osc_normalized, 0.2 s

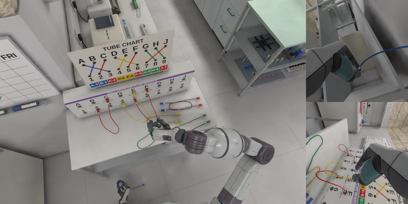R 733 -59 1106, 87 4 -50, -2 100 5, 8, tips 21 38 153, 23 78 155, 9 55 92. L 568 308 272, 90 39 -22, -41 91 -6, 0, tips 20 -45 153, 25 -72 155, 9 -56 78. Base. Camera 427 47 2002, 42 -13 -90, -29 -96 0

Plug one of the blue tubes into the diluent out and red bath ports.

[0.002, 0.002, -0.006, 0.000, 0.000, 0.000, 0.87, 0.000, 0.000, 0.000, 0.000, 0.000, 0.000, 0.000, 0.000, 0.000, 0.000, 0.000, 0.054, 0.000, 0.000, 0.000, 1.00, 0.000, 0.000, 0.000, -0.002, -0.008, 0.001, 0.000, 0.000, 0.000, 0.000, 0.000, 0.000]
